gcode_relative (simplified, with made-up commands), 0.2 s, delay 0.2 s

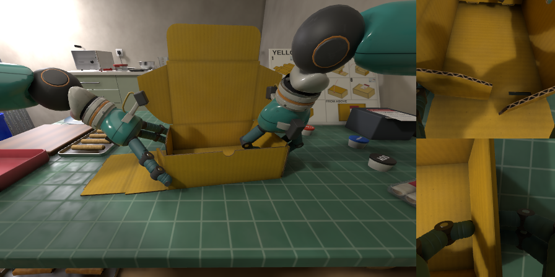R 518 -133 25, 41 5 -91, 14 -99 1, 20, tips 0 -20 129, 12 17 128, -12 17 129. L 504 81 28, 10 -78 -62, -99 -13 1, 126, tips 0 91 135, 12 -81 143, -12 -75 146. Base. Head 0 26. Camera 194 0 217, 90 0 -43, 0 -100 0

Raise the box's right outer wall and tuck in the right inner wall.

T1 G91 G1 X0.0 Y0.0 Z0.0 A0.0 B0.0 C0.0 S1.5
T1 M100 (thumb) 0.0 1.3 -0.4
T1 M100 (index) 0.0 -1.6 -0.3
T1 M100 (middle) 0.0 -3.0 -0.4
